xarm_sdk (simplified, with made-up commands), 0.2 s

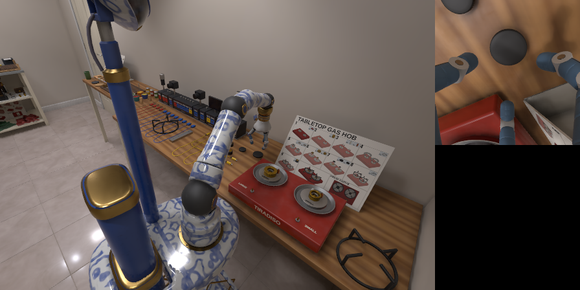R 610 240 93, 0 1 -100, 65 -76 0, 70, tips 0 -43 146, 37 21 147, -37 21 146. Base. Camera -172 -395 731, 50 66 -56, 80 -60 1
arm.set_servo_cartesian([610.1, 239.6, 93.2, -179.8, -0.3, 40.2])
arm.set_gripper_position(419)
arm.move_thumb(0.0, -43.1, 146.3)
arm.move_index(37.2, 21.3, 147.0)
arm.move_middle(-37.4, 21.3, 146.5)
base.move(0.0, 0.0, 0.0)

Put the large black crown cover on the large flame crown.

arm.set_servo_cartesian([612.7, 242.6, 76.9, -179.9, -0.9, 40.2])
arm.set_gripper_position(422)
arm.move_thumb(0.0, -42.6, 146.4)
arm.move_index(37.7, 21.4, 147.0)
arm.move_middle(-37.1, 21.9, 146.5)
